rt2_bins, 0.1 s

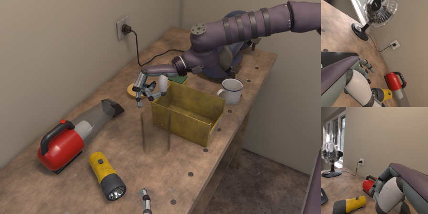R 715 105 1116, 14 65 -75, 84 32 43, 0, tips 22 46 89, 16 42 141, 6 35 80, -9 32 71, -22 31 63. L 590 376 1039, 80 -58 -15, -51 -79 35, 65, tips 15 14 139, 15 -97 141, 7 -35 80, -9 -32 70, -22 -32 63. Camera 309 670 1725, 38 -64 -67, -86 -51 0

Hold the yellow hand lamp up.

0 135 140 122 114 122 133 255 128 128 128 128 128 128 128 128 128 128 128 128 128 128 128 136 123 119 134 136 126 110 128 128 128 128 128 128 128 128 128 128 128 128 128 128 128
